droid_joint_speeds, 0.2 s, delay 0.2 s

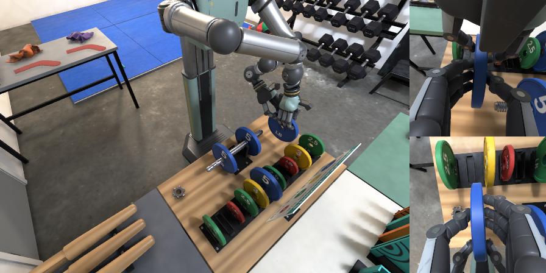R joints 98 9 -113 85 -65 -6 -104, 610 -19 195, 27 0 -96, 0 -100 0, 13, tips 0 -15 144, 23 16 147, 0 16 146, -23 15 146. L joints 48 15 -76 109 -73 -95 -121, 544 -16 192, 83 -1 -55, 0 -100 0, 13, tips 0 18 144, 23 -13 146, 0 -13 146, -23 -13 146. Torso joints 842. Base. Camera 879 -675 866, -52 36 -77, 61 79 -5

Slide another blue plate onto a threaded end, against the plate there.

[-0.13, 0.16, -0.13, 0.44, 0.09, -0.34, 0.22, 1.00, 0.000, 0.000, 0.000, 0.000, 0.000, 0.000, 0.000, 0.000, 0.000, 0.000, 0.000, 0.000, -0.06, -0.17, -0.43, -0.12, 0.16, -0.23, 0.24, 1.00, 0.000, 0.000, 0.000, 0.000, 0.000, 0.000, 0.000, 0.000, 0.000, 0.000, 0.000, 0.000, -0.004, 0.000, 0.000, 0.00]
